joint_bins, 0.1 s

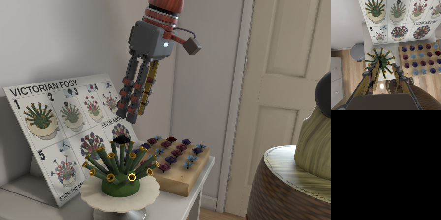R joints -18 -11 28 110 -14 43 45, 498 103 248, 25 -10 -96, -30 -95 2, 40. Torso joints 135. Base. Camera 368 641 390, 11 -96 -25, -99 -14 7

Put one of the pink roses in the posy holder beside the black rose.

136 127 130 131 125 125 133 78 128 128 128 128
